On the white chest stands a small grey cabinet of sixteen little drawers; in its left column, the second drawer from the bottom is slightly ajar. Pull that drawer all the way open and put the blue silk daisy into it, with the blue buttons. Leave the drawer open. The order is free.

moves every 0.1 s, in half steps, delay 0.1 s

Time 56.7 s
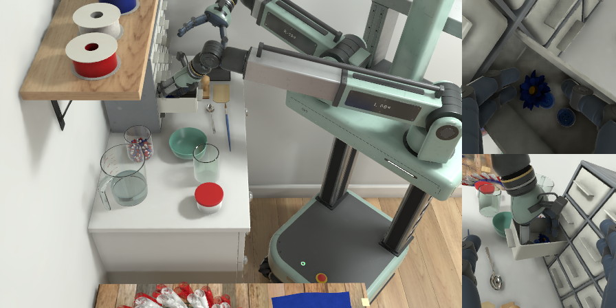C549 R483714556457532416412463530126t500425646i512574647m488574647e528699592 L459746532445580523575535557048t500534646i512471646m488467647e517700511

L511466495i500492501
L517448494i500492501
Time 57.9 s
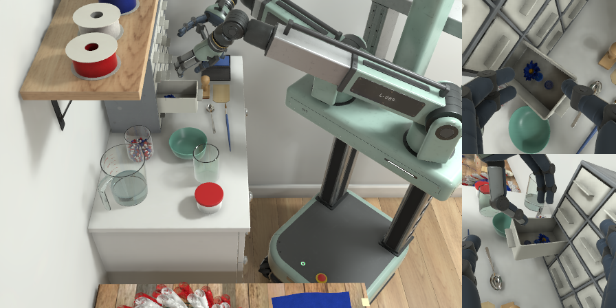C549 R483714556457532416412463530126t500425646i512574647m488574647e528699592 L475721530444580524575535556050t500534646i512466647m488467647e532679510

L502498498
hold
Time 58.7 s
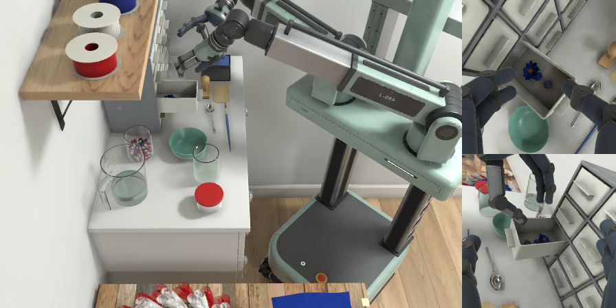C549 R483714556457532416412463530126t500425646i512574647m488574647e528699592 L475721530445580524575535556050t500534646i512466647m488467647e532679510

done
